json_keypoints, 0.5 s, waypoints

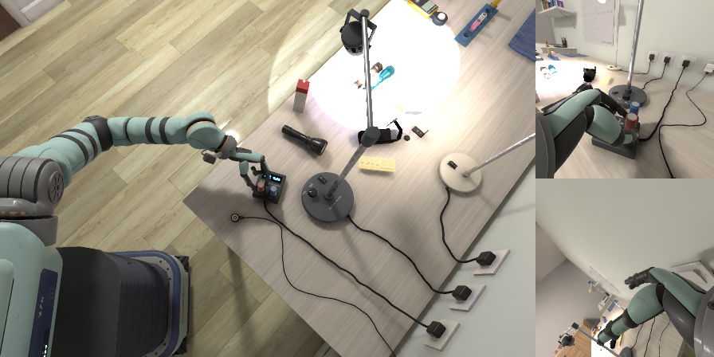R 534 -234 1084, 25 97 7, 97 -25 -4, 81, tips 13 -10 103, 18 89 104, 3 90 105. L 541 304 710, 23 -75 -62, -96 -27 -3, 12, tips 13 -23 104, 13 -58 106, 5 -37 55. Camera 541 48 1546, 3 31 -95, 100 -5 1
{"right": {"points": [504.1, -350.2, 1075.7, 485.5, -221.9, 1085.9, 582.8, -246.8, 1081.6], "thumb": [12.6, -10.3, 103.3], "index": [17.8, 89.0, 104.3], "middle": [3.4, 89.6, 105.3]}, "left": {"points": [513.3, 393.9, 784.2, 525.3, 299.4, 709.5, 556.3, 308.0, 710.5], "thumb": [12.8, -22.7, 104.4], "index": [13.4, -58.0, 105.6], "middle": [5.4, -36.9, 54.8]}}

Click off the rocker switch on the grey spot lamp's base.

{"right": {"points": [504.1, -350.5, 1075.5, 485.5, -222.1, 1085.9, 582.9, -247.1, 1081.7]}, "left": {"points": [513.1, 406.5, 809.1, 524.2, 311.7, 734.5, 556.1, 320.6, 735.3], "thumb": [12.9, -21.3, 104.4], "index": [12.4, -58.0, 105.6], "middle": [5.5, -36.5, 61.7]}}
